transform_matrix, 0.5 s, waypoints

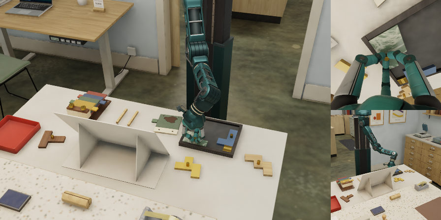R 449 264 882, -7 0 -100, -73 68 5, 6, tips 0 -9 151, 11 6 152, -10 6 152. Base. Camera 1473 887 1995, -62 -47 -62, -58 81 -4
matrix: -0.680 -0.730 -0.072 0.449 -0.732 0.681 0.001 0.264 0.048 0.053 -0.997 0.882; gripper: 0.006; thumb: 0.000 -0.009 0.151; index: 0.011 0.006 0.152; middle: -0.010 0.006 0.152
base: 0.000 0.000 0.000

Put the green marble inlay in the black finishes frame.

matrix: -0.680 -0.730 -0.072 0.449 -0.732 0.682 0.000 0.263 0.049 0.053 -0.997 0.880; gripper: 0.000; thumb: 0.000 -0.005 0.149; index: 0.003 0.003 0.148; middle: -0.002 0.003 0.148
